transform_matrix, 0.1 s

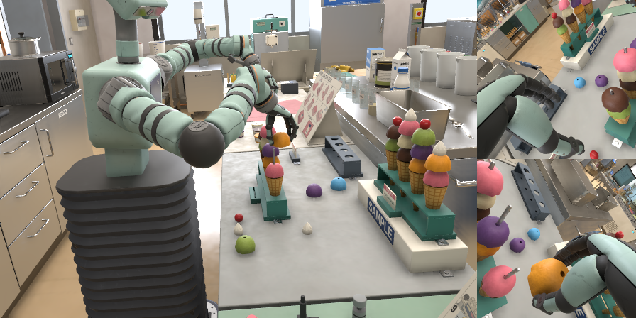R 450 -151 1046, 0 0 -100, 87 49 0, 45, tips 12 10 104, 17 68 105, 4 68 105. L 435 218 1095, -9 -18 -98, -90 43 0, 59, tips 13 -4 105, 18 -74 105, 4 -75 106. Base. Camera 317 -1215 1398, 1 94 -35, 100 -3 -6
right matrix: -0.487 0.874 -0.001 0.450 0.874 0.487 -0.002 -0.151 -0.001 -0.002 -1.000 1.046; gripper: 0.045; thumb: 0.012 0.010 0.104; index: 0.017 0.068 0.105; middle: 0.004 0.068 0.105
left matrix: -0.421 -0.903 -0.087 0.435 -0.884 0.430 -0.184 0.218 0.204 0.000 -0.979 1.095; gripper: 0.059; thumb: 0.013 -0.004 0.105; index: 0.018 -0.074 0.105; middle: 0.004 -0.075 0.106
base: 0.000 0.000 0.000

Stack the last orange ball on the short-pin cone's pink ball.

right matrix: -0.487 0.873 -0.001 0.443 0.873 0.487 -0.002 -0.141 -0.002 -0.002 -1.000 1.041; gripper: 0.031; thumb: 0.014 0.024 0.102; index: 0.017 0.058 0.104; middle: 0.003 0.063 0.104
left matrix: -0.421 -0.903 -0.087 0.435 -0.884 0.430 -0.184 0.218 0.204 -0.001 -0.979 1.095; gripper: 0.058
